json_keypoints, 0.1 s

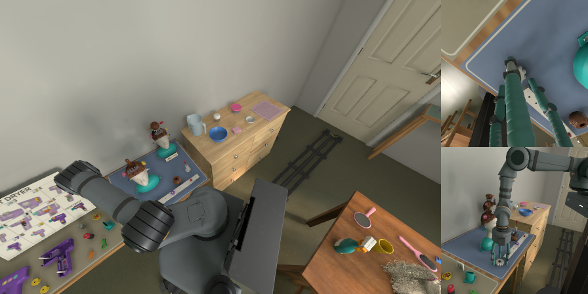R 510 78 20, 0 0 -100, 91 -42 -1, 68. Base. Camera -30 100 980, 24 -56 -79, -92 -39 0
{"arm": {"points": [511.1, 78.0, 140.4, 470.6, 96.6, 20.7, 550.4, 59.8, 20.2]}, "base": [0.0, 0.0, 0.000]}

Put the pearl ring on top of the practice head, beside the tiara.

{"arm": {"points": [510.4, 79.0, 136.2, 470.3, 97.5, 16.3, 550.1, 60.8, 16.1]}, "base": [0.1, 0.0, 0.000]}
